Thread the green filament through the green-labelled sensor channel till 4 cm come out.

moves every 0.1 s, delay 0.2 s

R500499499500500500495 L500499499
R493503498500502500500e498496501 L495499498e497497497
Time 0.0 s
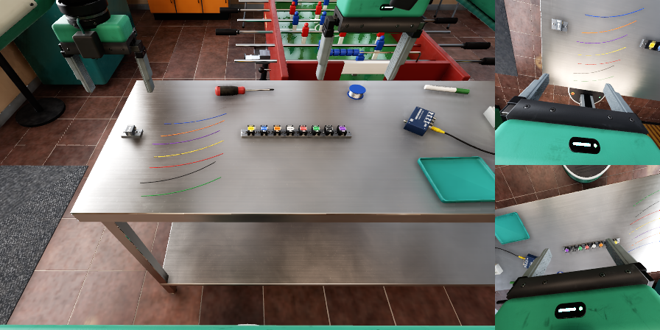C550 R548561351500600500400500502110e623546314 L437576362500600499600500499110e370557309

R483510496500505500490e495487502 L487499495e490491489
R471517493500508500500e490480504 L478499493e483486482
R460523491500512500490e483475507 L473499492e480483478
R453527490501514500500e475481512 L469499491e480483476
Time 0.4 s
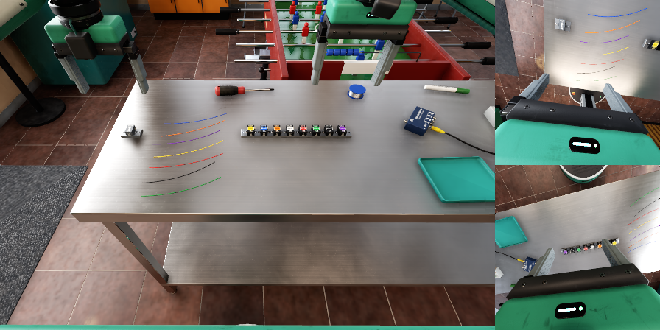C550 R541566350500600500400500509095e621541314 L431576361500600499600500499110e365554304

R451529491501515500490e468494518 L467499491e481486475
R449530491500515501500e463504522 L466499491e483494475
R449529490500515501489 L465499491
R449529490500516501500 L465499490
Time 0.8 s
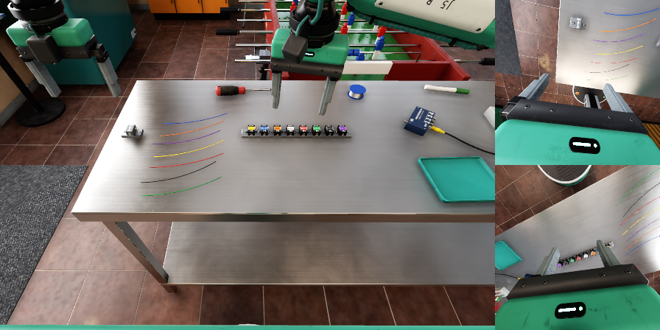C550 R520578347500600500405500531075e608536322 L417576358501600499600499499110e357548293

R448529490500517501488 L466499490
R449529490500517501500 L468498490
R449529490501517501487 L471498491
R450529490501518500500 L475498492
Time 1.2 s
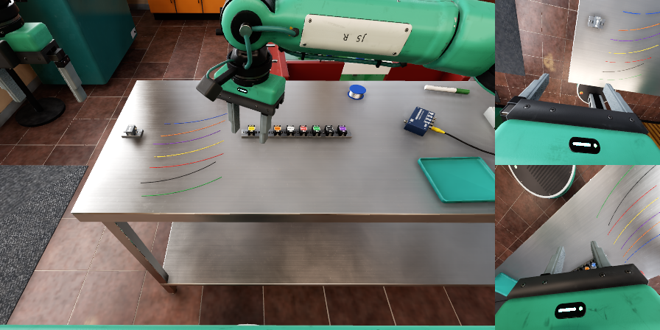C550 R497592343500600499416501554052e588541330 L402576354501600499600499499110e350550282

R449528490500519500484 L479499493
R449528491500521501500 L486499495
R449530491501522501497e449513502
R451530491501524501500
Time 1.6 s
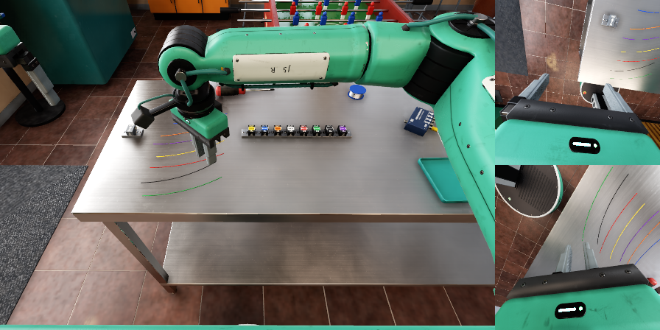C550 R474605340501600499435501576023e566546334 L392576351501600499600499499110e347551276

R452530490501526501500
R459527492501526501500
R470522494500525501500
R480517496500519501500
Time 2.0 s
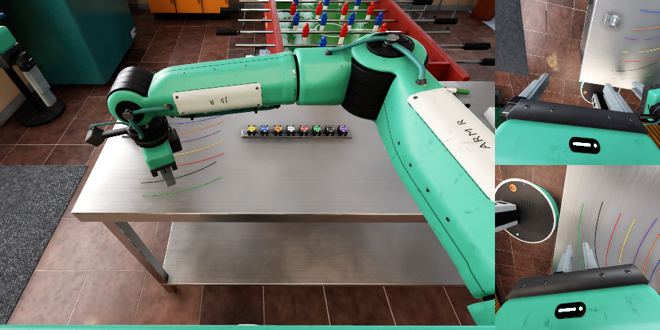C550 R453618336501600500468500595020e545553332 L392576351501600499600499499110e348551276

R488514497501512501500
R495509498501506501500
R499503499
R500500499500500500500
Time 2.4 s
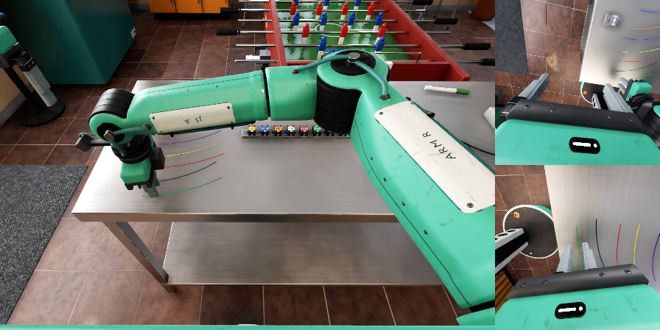C550 R447625335500600500489500599020e539557331 L392576351501600499600499499110e348551276

R501499499
hold
hold
hold
R502498498 L502498498
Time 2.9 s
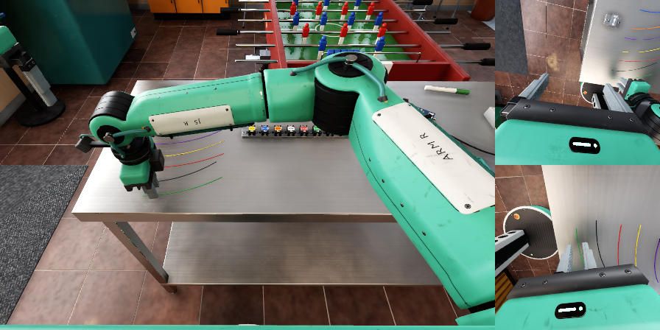C550 R447625335500600500489500599020e538557331 L392576351501600499600499499110e348551276

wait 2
L501498499
hold
R501499499500500500497
R501504500
R500509502500501500497
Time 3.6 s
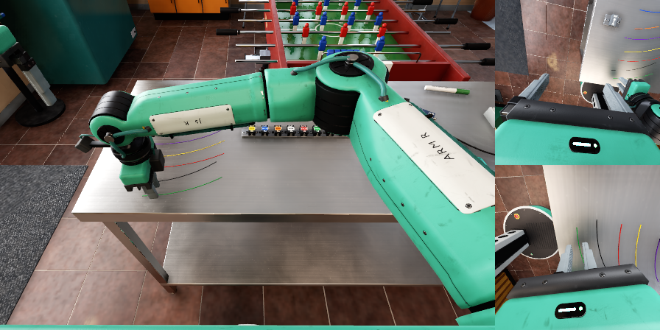C550 R447625335500600500489500599020e539557331 L392575351501600499600499499110e348551276

R500509502
R501508500501500501500
R501506499
R501504499
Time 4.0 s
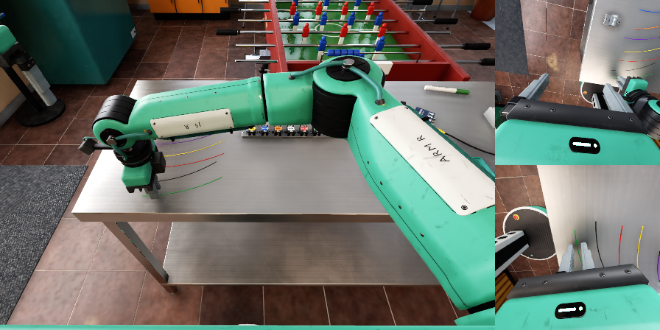C550 R447629336500600500490500599015e538559331 L392575351501600499600499499110e348551276

R501501499
R501500499500500500497
R501500499500500500496
hold
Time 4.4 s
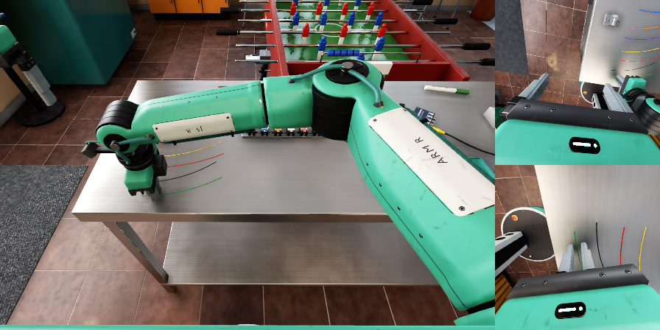C550 R447630336500600501489499599014e538559331 L392575351501600499600499499110e348551276

R501500499500500500497
hold
R501500499500500500497
hold
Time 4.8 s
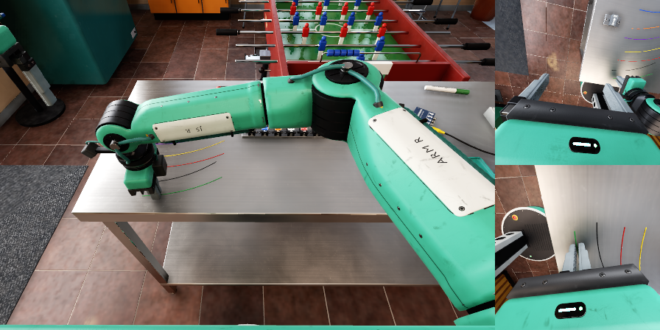C550 R447630336500600500489500599006e538559331 L392575351501600499600499499110e348551276

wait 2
R501496500
R501490499
R500481499
R500474499
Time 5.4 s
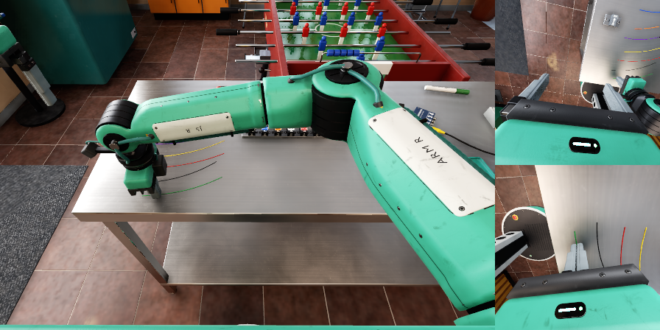C550 R447629336500600500489500599001e538558331 L392575351501600499600499499110e348551276

R498468498
R496464498
R495466499
R495471499
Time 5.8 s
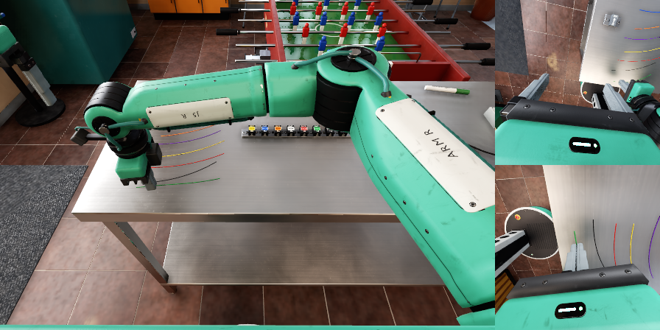C550 R446617336500600500489500599001e538551331 L392575351501600499600499499110e348551276

R497483498
R500494499
hold
hold
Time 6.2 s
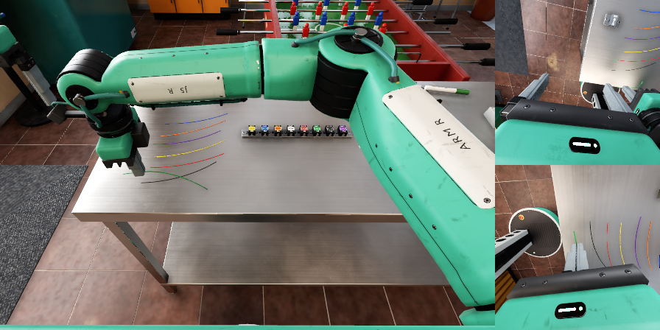C550 R444607336500600500489500599001e537547330 L392575351501600499600499499110e348551276

hold
R512499501
R524498505500502500500
R537497509500510500500
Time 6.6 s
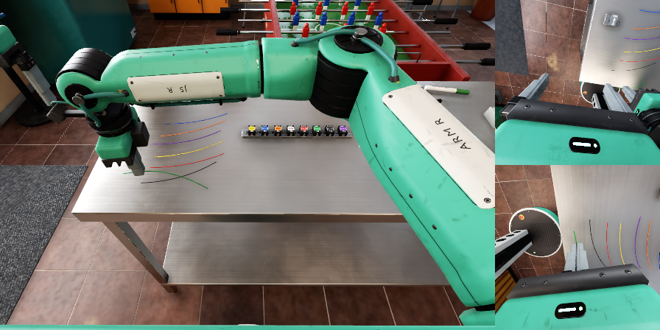C550 R444607336500600500489500599001e538547331 L392575351501600499600499499110e348551276

R546498511500517500500
R553499513500520500500
R556499513500522500500
R557500513500523500500
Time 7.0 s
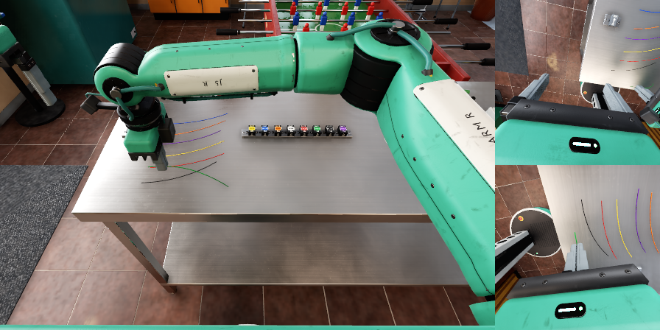C550 R461607340500600501507499600001e557546333 L392575351501600499600499499110e348551276

R557501514500523499500
R556502515499522499500
R556503515499522500500
R557504514500523500500
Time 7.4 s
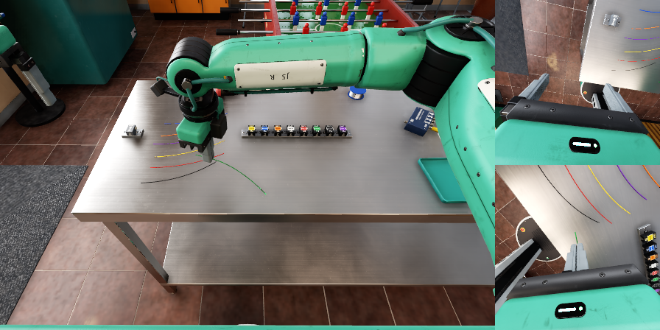C550 R486607347500600501541499591001e580546332 L392575351501600499600499499110e347551276

R557506514500523500500
R555507514500524499500e543501485
R553509515500525499500e539501484
R550509515500525500500
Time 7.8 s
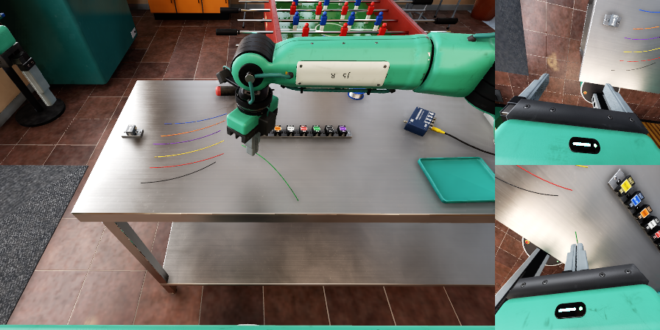C550 R511610353499600500570500572001e602547326 L392575351501600499600499499110e347551276

R548511514500524500500
R544512514500524499500
R539512513500525499500
R533512512500525500500
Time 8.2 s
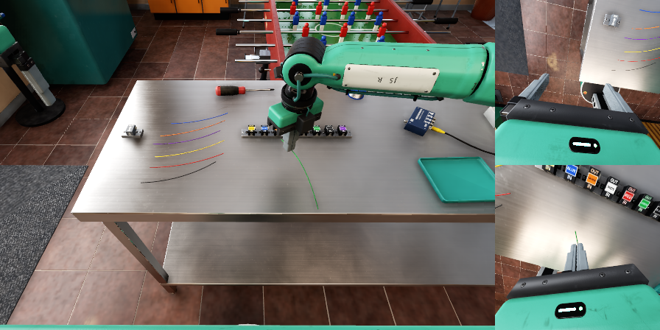C550 R532615360500600500592500540001e616549319 L392575351501600499600499499110e347551276

R530513513500523500500
R525513513500517500500
R519512512501510500500
R512510511
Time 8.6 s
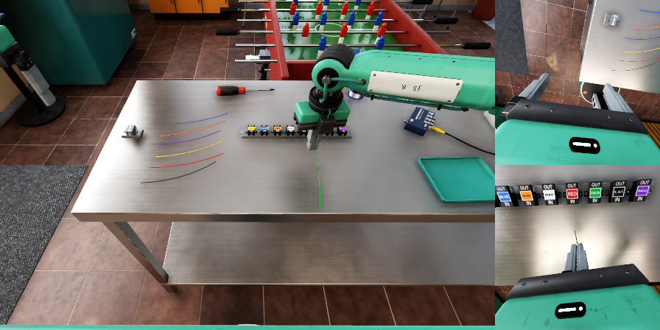C550 R546621366500600500600500506001e623552315 L392575351501600499600499499110e347551276

R507508509500501500500
R503504505
hold
hold
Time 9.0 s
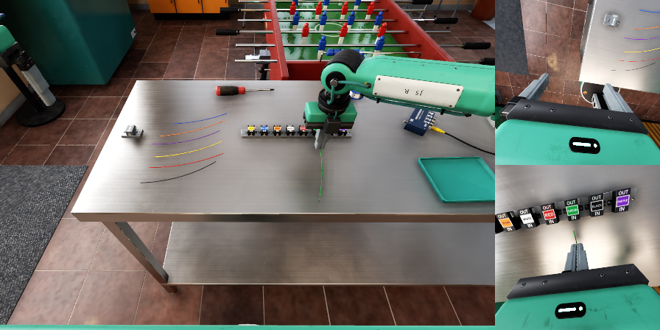C550 R551625371500600500600500499001e623555314 L392575351501600499600499499110e347551276

hold
hold
hold
R500500499
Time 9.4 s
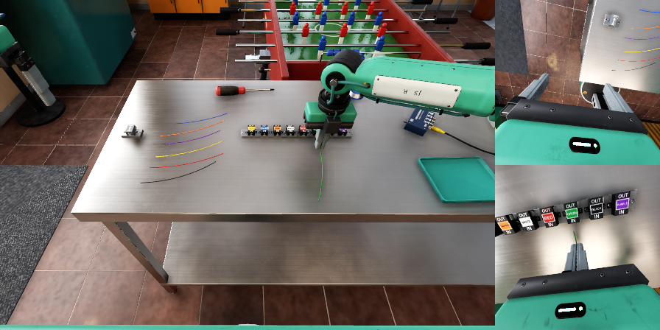C550 R551625371500600500600500499001e623554314 L392575351501600499600499499110e347551276

hold
R500499499
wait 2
R502499501
R503499504
R504499505
R504499504
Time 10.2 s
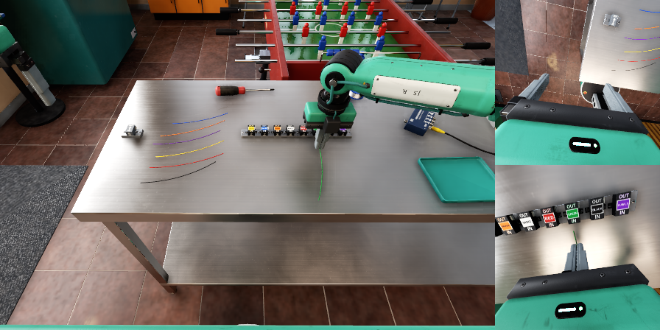C550 R551625372500600500600500499001e623555315 L392575351501600499600499499110e347551276

hold
R501499500
hold
hold
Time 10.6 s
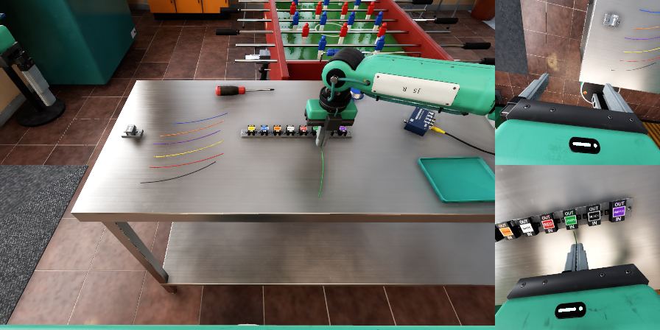C550 R552625373500600500600500499001e623555315 L392575351501600499600499499110e347551276

R501500500
R501500502
R501500503
R501499503e496497503
R501499502
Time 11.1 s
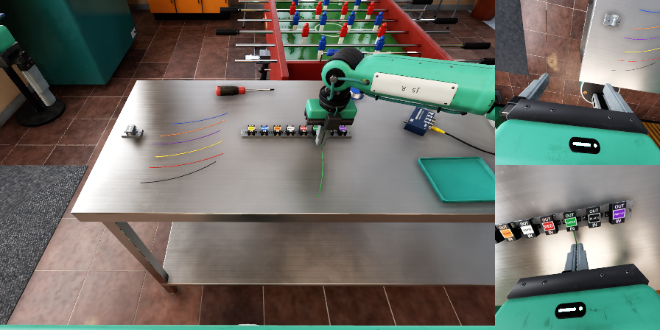C550 R552625375500600500600500499001e622555315 L392575351501600499600499499110e347551276

hold
hold
hold
R500499502
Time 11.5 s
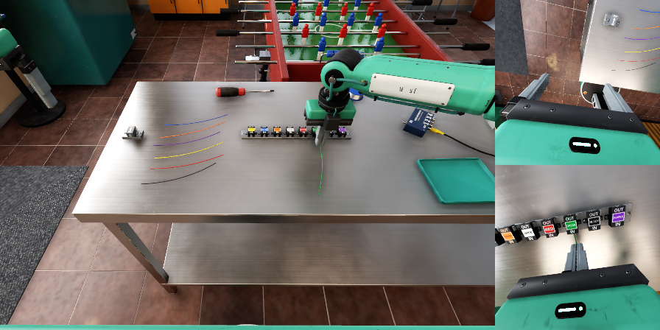C550 R552626375500600500600500499001e622555315 L392577351501600499600499499110e347551276

R500499505
R500499507
R500499509
R500499508
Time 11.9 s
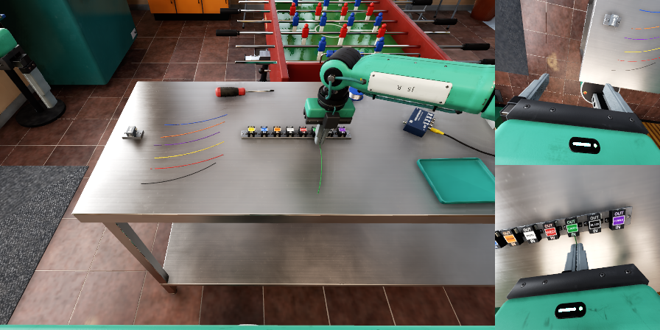C550 R552626378500600500600500499001e620555316 L392576351501600499600499499110e347551276

R501499507
hold
hold
hold
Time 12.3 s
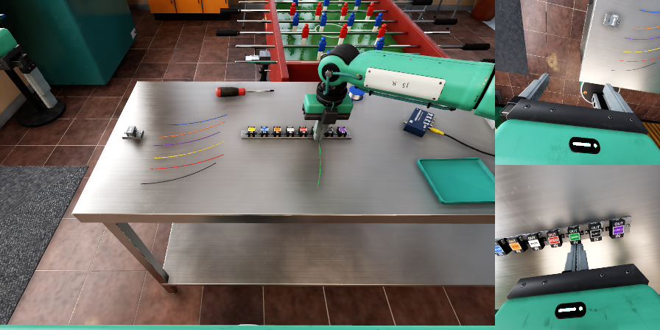C550 R552626381500600500600500499001e618555318 L392576351501600499600499499110e347551276

R501499500500500500521
hold
hold
hold
R501500494502501500506
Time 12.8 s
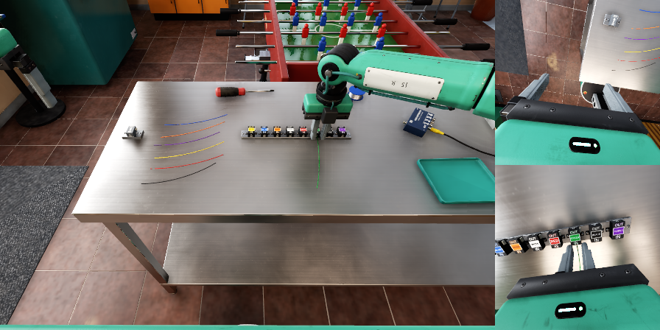C550 R552626381500600500600500499021e618555318 L392576351501600499600499499110e347551276

R500501486504502500500
R501503478506503500500
R502505472508505499500
R501505473507505499500
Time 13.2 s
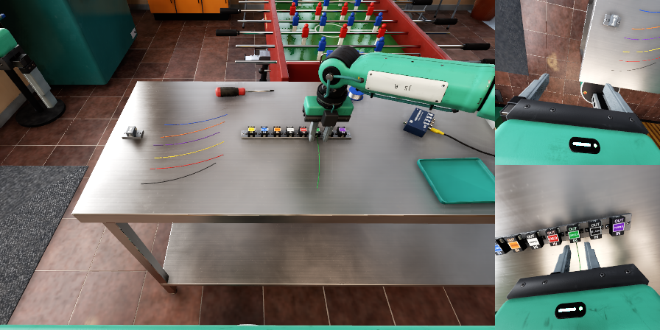C550 R552627377500600504600500497027e622555315 L392577351501600499600499499110e347551275

R500505478506504500500
R500504486
R501501493501501500500
L501499499
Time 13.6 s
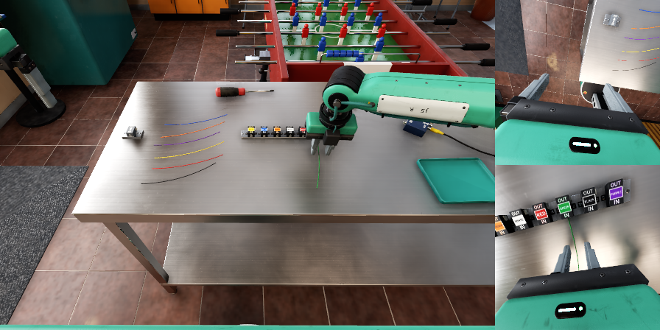C550 R552629367502599514600500491027e628556311 L392576351501600499600499499110e347551276

hold
hold
R499500499500501500497
R498500499500502500496
R499500499500502500500
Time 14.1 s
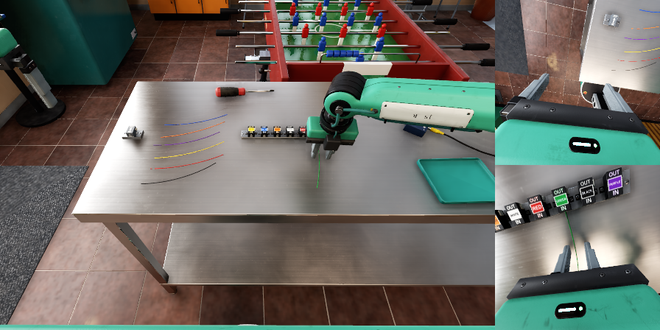C550 R552630366502599514599499490027e628556311 L392576351501600499600499499110e347551276

R500499499500501500497
hold
R501499499500500500497
hold
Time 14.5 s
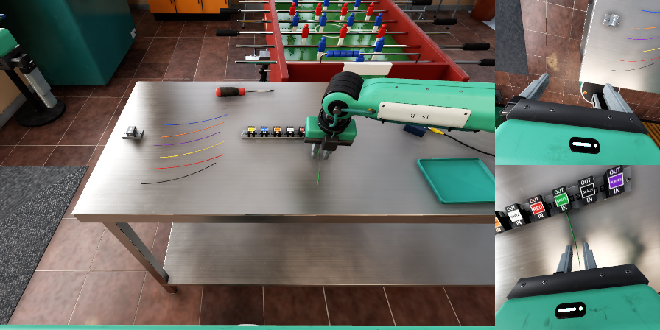C550 R551630366502599514599499488020e627556311 L392576351501600499600499499110e347551276

R501499499500500500497
hold
R500499499500500500497
hold
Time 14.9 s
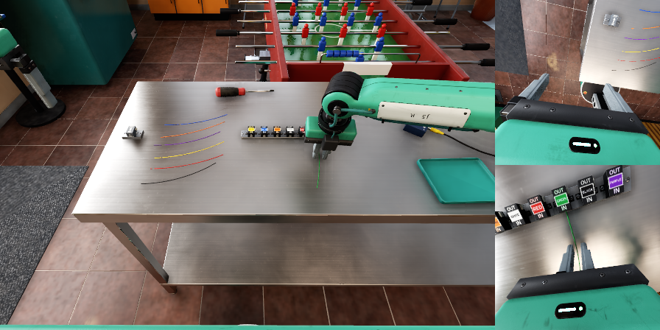C550 R551630366503599514599499488014e627556311 L392576351501600499600499499110e347551276

R501499499500500501497
hold
R501500499500500500497
hold
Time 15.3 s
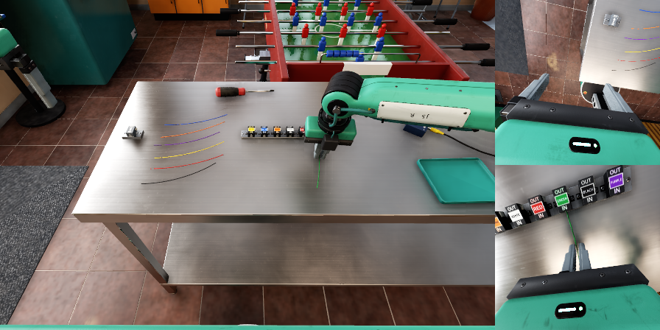C550 R551630366502599514599500488007e627556311 L392576351501600499600499499110e347551276

hold
R501498502500499500500
R501497506499499500500
R501497510498498500496
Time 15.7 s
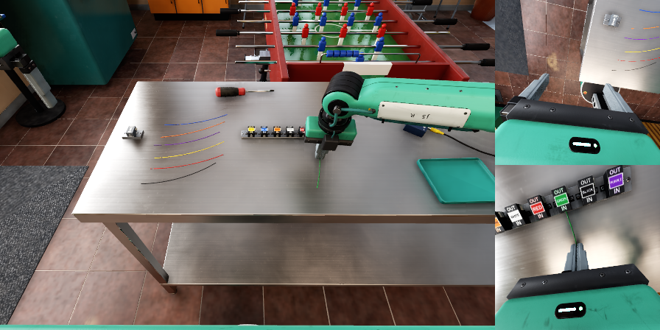C550 R551630367502599514599500488001e627556311 L392576351501600499600499499110e347551276

R501497513498498500500
R501497514498498501500e492498506
R502497514497498501500
R502497513497498500500
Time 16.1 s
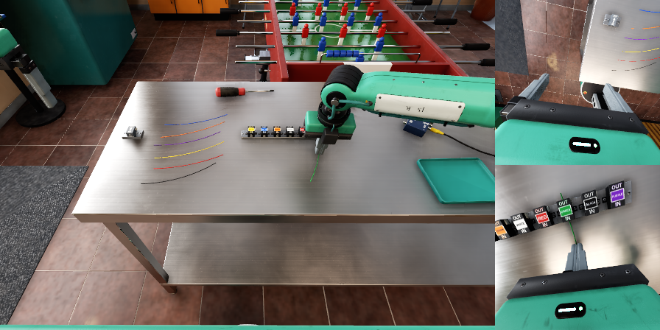C550 R551629372502599511600499491000e624556313 L392576351501600499600499499110e347551276

R501497512498498500500
R501497509499498500500
R501498506
R501499502500499500500
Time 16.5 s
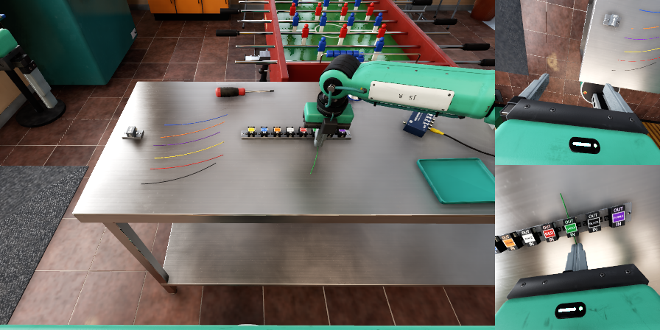C550 R552628378501600507600500494000e621556316 L392577351501600499600499499110e347551276

hold
R501499499
hold
R501499499500500500522
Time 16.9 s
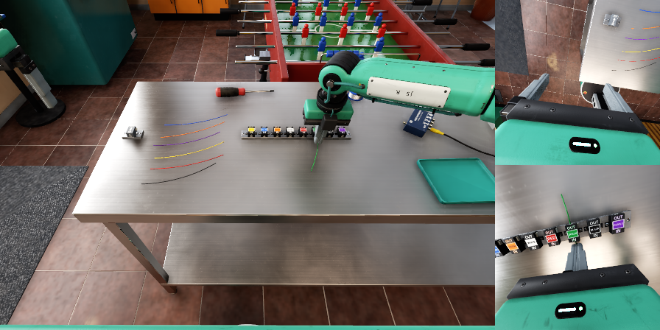C550 R552628379501600506600499495000e621556316 L392577351501600499600499499110e347551276

hold
hold
hold
R500498499500500500513
R500493499501500500500
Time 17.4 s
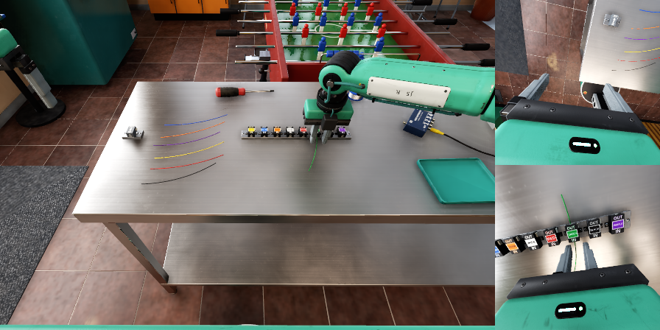C550 R552628379501600506600499495022e621556316 L392577351501600499600499499110e347551276

R501486499502500500513
R501476498503499500500
R501467498504498500514
R501461498504499500500
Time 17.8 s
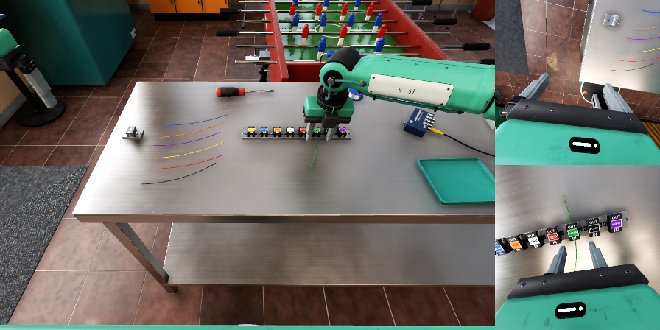C550 R552624379501600508600499495048e622553315 L392577351501600499600499499110e347551276

R501461498504499500508
R500467498503498500500e503485496
R500476498502499500500e500486498
R501487499e500493499
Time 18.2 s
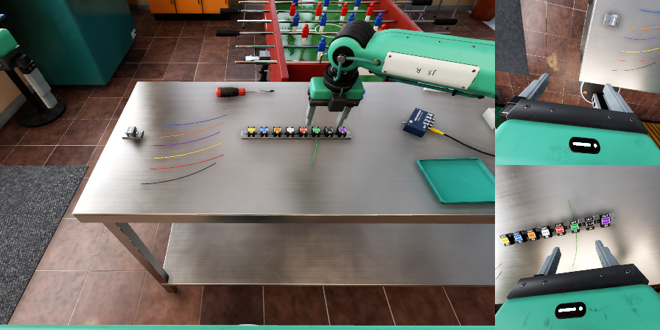C550 R552607378501599514600499498070e624546313 L392577351501600499600499499110e347551276

hold
R501499499
hold
hold
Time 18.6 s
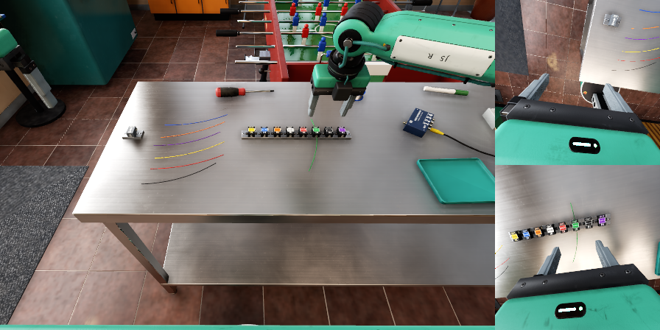C550 R552603378501599515600499498070e624544312 L392577351501600499600499499110e347551276

hold
hold
hold
hold
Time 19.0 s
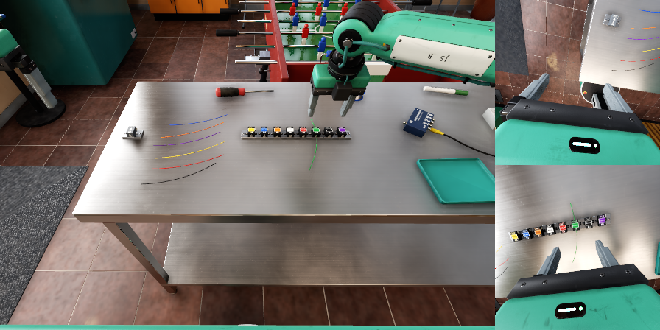C550 R552603378501599515600499498070e624544312 L392577351501600499600499499110e347551276

hold
hold
hold
hold
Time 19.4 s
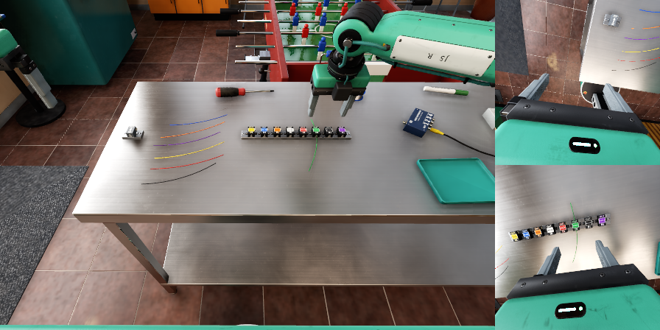C550 R552603378501599515600499498070e624544312 L392577351501600499600499499110e347551276

done
